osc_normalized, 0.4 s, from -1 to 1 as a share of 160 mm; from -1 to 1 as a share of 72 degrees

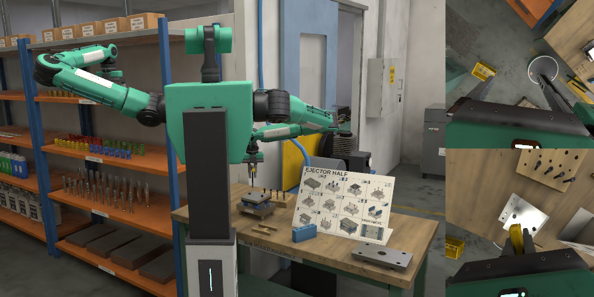R 461 -140 211, 0 0 -100, 14 -99 0, 15. L 301 504 642, 0 0 -100, 0 -100 0, 110. Base. Camera -1424 -196 773, 97 11 -22, 10 -99 -4

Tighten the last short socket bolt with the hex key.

[-0.047, -0.068, 0.011, -0.002, 0.000, 0.592, 1.00, 0.000, 0.000, 0.000, 0.000, 0.000, 0.000, -1.00, 0.000, 0.000, 0.000]
